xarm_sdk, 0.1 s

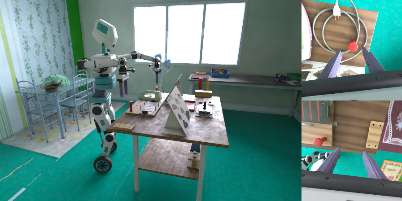R 296 -533 237, 0 1 -100, -32 -95 -1, 70. L 603 234 160, -1 1 -100, 1 100 1, 65. Base. Camera 479 -2008 679, 2 95 -32, 100 -2 0
right.set_servo_cartesian([296.0, -532.6, 237.4, -179.6, 0.0, -18.7])
right.set_gripper_position(464)
left.set_servo_cartesian([603.3, 233.5, 160.5, 179.7, -0.4, 179.6])
left.set_gripper_position(432)
base.move(0.0, 0.0, 0.0)

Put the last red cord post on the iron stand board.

right.set_servo_cartesian([295.9, -532.2, 237.1, -179.7, 0.0, -18.7])
left.set_servo_cartesian([602.7, 234.5, 159.5, 179.8, 0.7, 179.1])
base.move(0.0, 0.1, 0.0)
